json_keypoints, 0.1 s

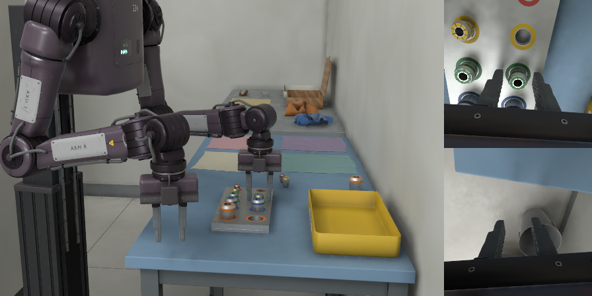R 342 -301 74, 0 1 -100, 93 37 0, 35. L 447 90 37, 0 0 -100, 99 16 0, 40. Base. Camera 697 -1256 493, -25 94 -23, 97 25 0
{"right": {"points": [342.2, -302.1, 194.3, 316.4, -311.5, 74.3, 367.9, -291.1, 74.4]}, "left": {"points": [447.0, 90.6, 157.4, 476.0, 95.2, 37.3, 417.1, 85.6, 37.5]}, "base": [0.0, 0.0, 0.000]}

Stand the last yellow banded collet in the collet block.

{"right": {"points": [342.1, -302.3, 194.3, 316.3, -311.6, 74.2, 367.8, -291.2, 74.4]}, "left": {"points": [447.1, 91.6, 174.8, 476.1, 96.2, 54.7, 417.2, 86.6, 54.9]}}
